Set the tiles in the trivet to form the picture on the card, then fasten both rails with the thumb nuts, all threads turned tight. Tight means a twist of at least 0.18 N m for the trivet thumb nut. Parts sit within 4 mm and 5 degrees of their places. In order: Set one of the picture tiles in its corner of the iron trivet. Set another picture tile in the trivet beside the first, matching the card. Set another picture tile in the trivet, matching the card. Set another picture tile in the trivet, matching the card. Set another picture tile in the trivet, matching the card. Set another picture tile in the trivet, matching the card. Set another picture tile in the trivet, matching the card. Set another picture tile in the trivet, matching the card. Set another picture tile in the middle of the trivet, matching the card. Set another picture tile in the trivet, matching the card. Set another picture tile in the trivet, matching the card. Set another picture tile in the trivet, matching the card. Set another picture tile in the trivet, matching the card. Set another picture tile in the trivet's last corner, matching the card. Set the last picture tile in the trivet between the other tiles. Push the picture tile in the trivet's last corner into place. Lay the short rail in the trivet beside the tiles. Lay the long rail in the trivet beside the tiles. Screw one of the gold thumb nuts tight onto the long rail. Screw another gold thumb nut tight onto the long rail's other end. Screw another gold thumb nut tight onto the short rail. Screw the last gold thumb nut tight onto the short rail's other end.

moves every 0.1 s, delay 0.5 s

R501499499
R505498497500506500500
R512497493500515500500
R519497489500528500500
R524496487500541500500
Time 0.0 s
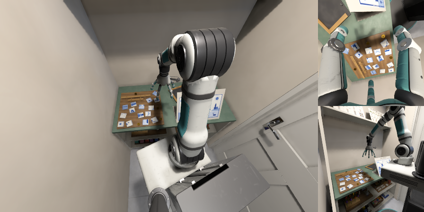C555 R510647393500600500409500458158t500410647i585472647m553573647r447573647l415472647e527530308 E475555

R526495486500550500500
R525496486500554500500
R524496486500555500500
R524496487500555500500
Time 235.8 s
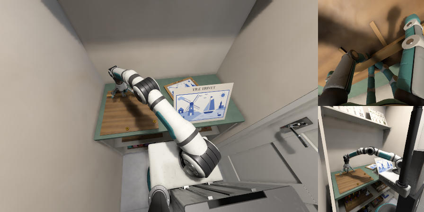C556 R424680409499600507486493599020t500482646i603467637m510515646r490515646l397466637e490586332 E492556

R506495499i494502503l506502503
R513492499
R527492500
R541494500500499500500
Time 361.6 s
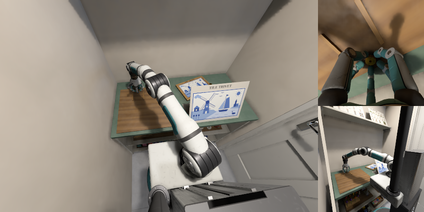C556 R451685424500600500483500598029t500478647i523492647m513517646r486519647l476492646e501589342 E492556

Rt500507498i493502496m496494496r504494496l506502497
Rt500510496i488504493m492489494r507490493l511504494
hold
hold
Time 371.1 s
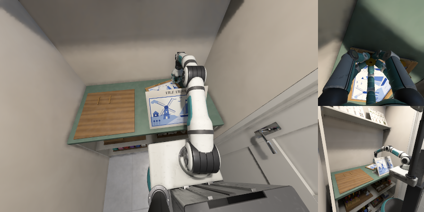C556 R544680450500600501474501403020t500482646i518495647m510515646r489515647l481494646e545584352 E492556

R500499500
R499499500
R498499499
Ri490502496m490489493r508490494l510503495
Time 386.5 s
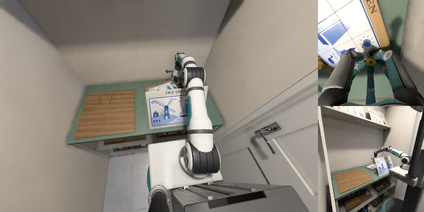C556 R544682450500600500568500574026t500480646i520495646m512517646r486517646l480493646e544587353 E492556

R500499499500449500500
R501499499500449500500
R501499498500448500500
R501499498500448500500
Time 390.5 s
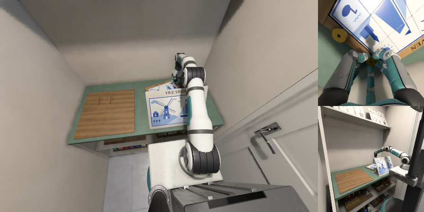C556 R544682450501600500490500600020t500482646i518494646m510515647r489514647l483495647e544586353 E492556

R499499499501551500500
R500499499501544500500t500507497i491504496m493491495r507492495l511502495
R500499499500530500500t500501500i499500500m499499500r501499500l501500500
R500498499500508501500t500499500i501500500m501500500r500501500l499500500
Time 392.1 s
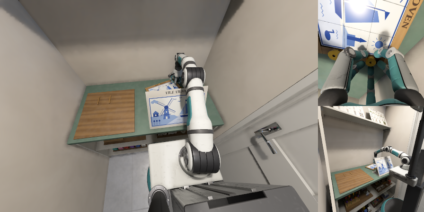C556 R544682450500600500509500600036t500474646i525492646m516521646r485521646l476492646e544587353 E492556

R501499499500448500500
R501499499500449500500
R500499499500449500500
R500499499500449500500
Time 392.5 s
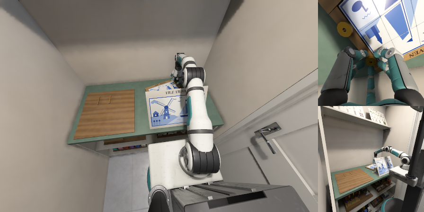C556 R544682450500600500437500577036t500474646i524492646m515521646r485521647l476492646e544587353 E492556

R500498499500449500500
R501498498500449500500
R501499498500449500500t500501500r501498499
R501499499500449500500t500504500i496501500m498497500r503495499l504501500
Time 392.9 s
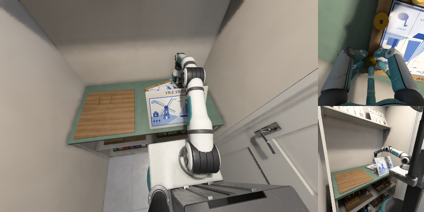C556 R544682450500600500401500510036t500474646i524492646m515521646r485521647l476492646e545587353 E492556

R500499499500449500500t500505500m497497500
R500499499500459500500t500505500i496501500m497496500r503496500l504501500
R500499499500474500500t500505500i496501500m497496500r503497500l504501500
R501499499500487500500t500505500i496501500m497496500r503497500l504501500
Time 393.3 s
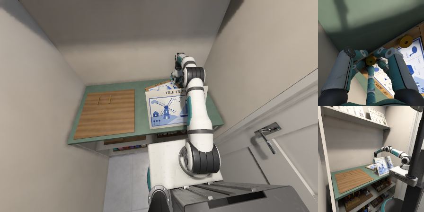C556 R544682450500600500422500438036t500474646i524492646m515521646r485521647l476492646e545587353 E492556

R501499499501495501500t500499500i501500500m497496500r503496500l504501500
Rt500499500i501500500m497496500r500500499l500501500
R500500499500500500500t500505498i494502497m497496497r504495497l505502497
Rt500511495i487504493m493491493r508490493l511504493
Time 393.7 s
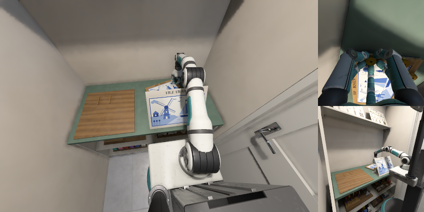C556 R544682450501600500470500405025t500480647i520493647m512517647r488516646l480493646e544587353 E492556

Rt500511495i486504493m492489492r509489493l513504493
R500499499500511500500
R501498499500527500500
R501499499500539500500t500510495i487503494r508489493
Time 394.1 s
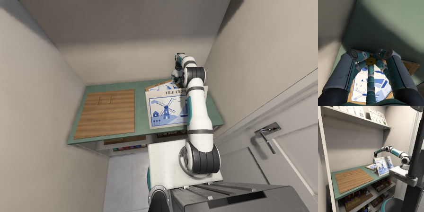C556 R544682450500600500475500403022t500480647i520494647m511515647r489515647l481494647e545586353 E492556

R501499499500547500500t500511494i486504493m490489492r509488492l513503493
R501499499500550500500t500513493i483505491m489487490r510486490l516504491
R500499499500551500500m488487490r511485489
R500499499500552500500
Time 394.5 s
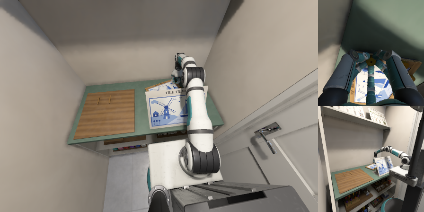C556 R544682450500600500457500410020t500482647i519495646m511514646r490514646l482495646e544587353 E492556

R500498499500552500500
R501498499500551500500r511486490l516503491
R501499499501551500500
R500499499501551500500
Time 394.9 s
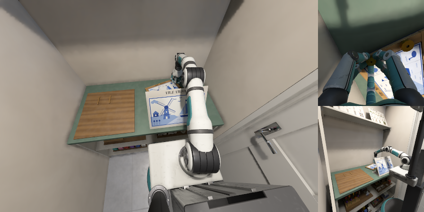C556 R544682450500600500408500462020t500482646i518495646m511514646r489514646l483495646e545587353 E492556

R500499499500551500500
R500499499500551501500
R500499499500551501500
R500499499500552500500
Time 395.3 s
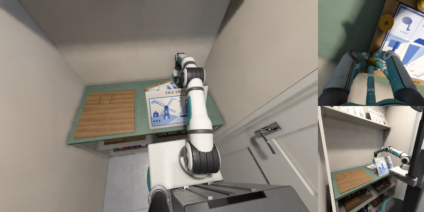C556 R544682450500600500407500538020t500482646i518495646m511514646r489514646l483495646e545587353 E492556

R500499499500552500500
R500499499500551500500
R500499499500551500500i483505490m488488491r512486489
R500499499501551500500
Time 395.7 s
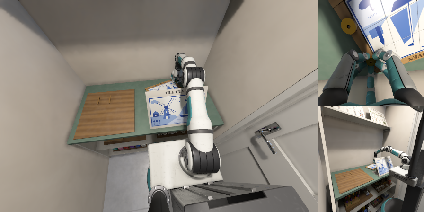C556 R544682450500600500460500592020t500482646i518495646m511514646r489514646l483495646e545587353 E492556

R500499499501551500500
R500499499500551500500
R500499499500551500500
R500499499500539500500
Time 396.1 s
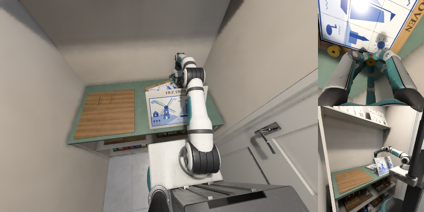C556 R544682450500600500536500593020t500482646i518495646m510514646r489514646l483495646e544587353 E492556

R500499499501523500500
R500499499501511500500
Rt500514493m486489491l517500492
hold
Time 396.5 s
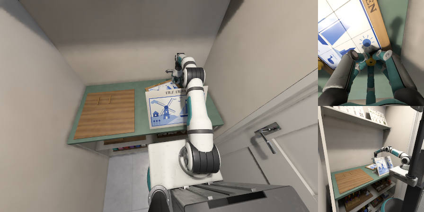C556 R544683450500600500591500542020t500482646i518495646m511515646r490514646l482495646e544587353 E492556

hold
hold
Ri483507490m485490490r509484489l517499491
hold
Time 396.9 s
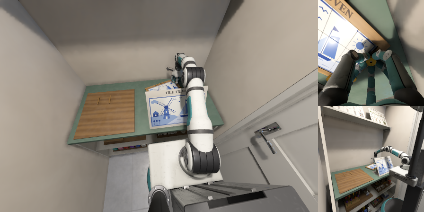C556 R544683450500600500598500521020t500482646i518494646m512514646r491515646l482497646e544587353 E492556

hold
R501498499t500508496i490504495m491493495r506490494l511500495
R501496499t500501499i498501499m499499499r501498499l502500499
R500494499t500499500i500499500m501500500r500501500l499500500
R500490499i500500499
R501485499t500500499i500500499m500500499r500500499l500500499
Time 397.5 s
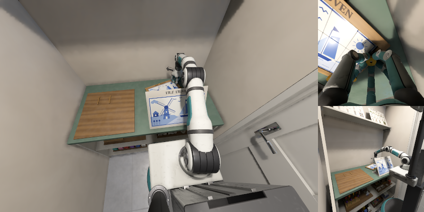C556 R544682450500600500598500522020t500483646i518495646m511515646r490515646l482496646e544587353 E492556

R501482498t500501500m499500500
R501482493t500497500i503499500m501503500r498502500l497498500
R500481487t500493501i507497501m503506501r495505501l494496501
R490479477t500490500i510496501m505508500r493508501l491495501
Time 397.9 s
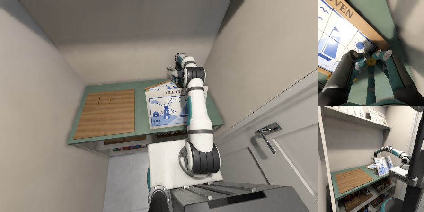C556 R544682450500600500598500522024t500481647i519494647m513516647r489516647l480496647e544585352 E492556

R477479470t500489500i512496501m507509500r493509501l489495501
R460475475t500488500i512496500m507510500r493510500l488496500
R448472486t500488500i512496500m507510500r493510500l488496500
R442470494t500488500i512496500m507510500r493510500l488496500
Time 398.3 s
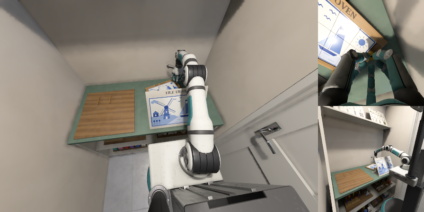C556 R544674448500600500598500521025t500480647i520494646m513516646r489517646l480495646e545578350 E492556

R442469497t500489500i512496500m507510500r493510500l489496500
R443470498t500489500i511496500m507510500r493510500l489496500
R446471498t500489500i511496500m507510500r493510500l489496500
R456476499t500489500i511496500m507510500r493510500l488496500
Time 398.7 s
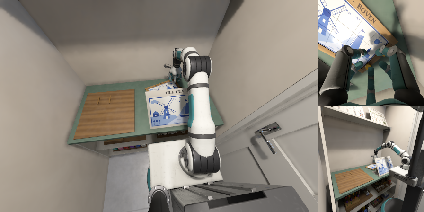C556 R531664438500600501598499521051t500466647i533489646m520527646r481527647l468490647e537564342 E492556

R468482499t500489500i512496500m507510500r492510500l488496500
R480488499t500489500i512497500m507510500r492510500l488496500
R489492499500500501500t500489500i511497500m507510500r493510500l489496500
R495496499t500489500i511497500m507510500r493509500l489496500
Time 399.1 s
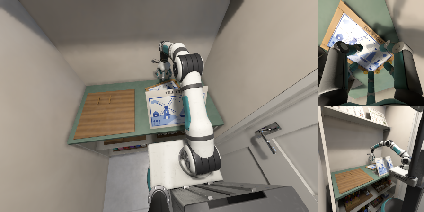C556 R506651437501600501598499521079t500452647i546485646m528538647r473538647l455485647e527564340 E492556

Rt500491500i509497500m506508500r494508500l491497500
Ri505498500
hold
hold
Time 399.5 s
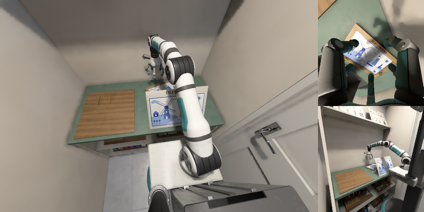C556 R493645437501600500598499521108t500438647i560481647m536550647r464550647l441481647e523566340 E492556

hold
R502499499
R503499499
hold
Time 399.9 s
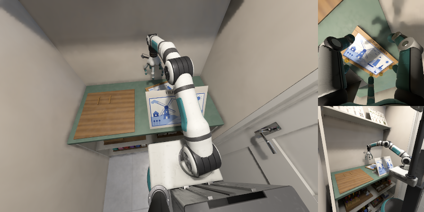C556 R492644437500600500598500521129t500428647i569477647m543559647r457559647l431477647e523566340 E492556

hold
hold
hold
hold
hold
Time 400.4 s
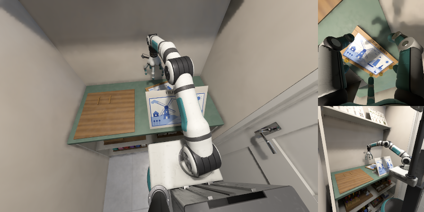C556 R492644437500600500598500521130t500428647i569477647m543559647r457559647l431477647e523566340 E492556

hold
hold
hold
hold
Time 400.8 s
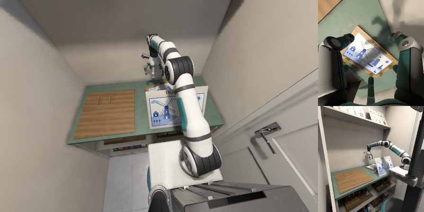C556 R492644437500600500598500521130t500428647i569477647m543559647r457559647l431477647e523566340 E492556

hold
hold
hold
hold
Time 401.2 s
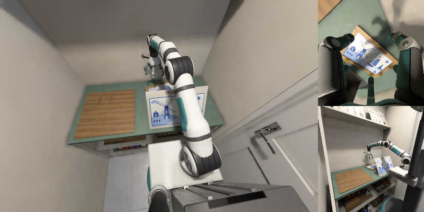C556 R492644437500600500598500521130t500428647i569477647m543559647r457559647l431477647e523566340 E492556

done
